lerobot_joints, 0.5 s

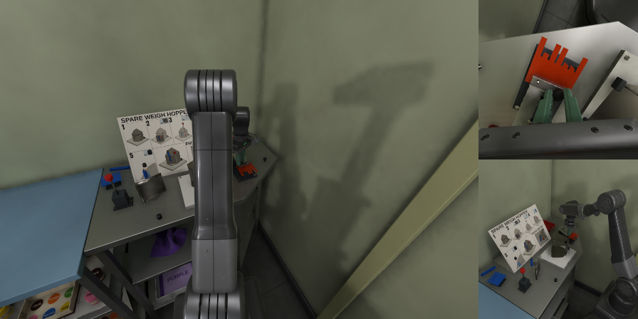R joints 11 41 71 0 69 -53, 599 -172 80, 0 0 -100, -67 75 0, 16. Torso joints 423. Base. Camera -82 -19 601, 79 -17 -59, -21 -98 0
{"j1.pos": 11.1, "j2.pos": 40.7, "j3.pos": 70.6, "j4.pos": 0.1, "j5.pos": 68.6, "j6.pos": -52.9, "grip.pos": 15, "t1.pos": 423.4, "forward.pos": 0.0, "left.pos": 0.0, "turn_left.pos": 0.0}

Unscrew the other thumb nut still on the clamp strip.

{"j1.pos": 11.1, "j2.pos": 40.6, "j3.pos": 70.7, "j4.pos": 0.1, "j5.pos": 68.7, "j6.pos": -121.4, "grip.pos": 9, "t1.pos": 423.5, "forward.pos": 0.0, "left.pos": 0.0, "turn_left.pos": 0.0}
